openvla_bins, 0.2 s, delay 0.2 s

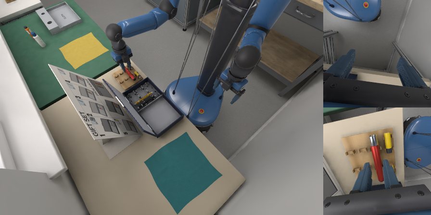R -202 -232 885, 3 45 89, 78 -57 26, 28. L 290 -66 710, 3 45 89, 63 69 -37, 94. Base. Camera 754, -3 -45 -89

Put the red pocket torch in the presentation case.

128 134 140 128 128 128 75 128 128 128 128 128 128 255 128 128 128
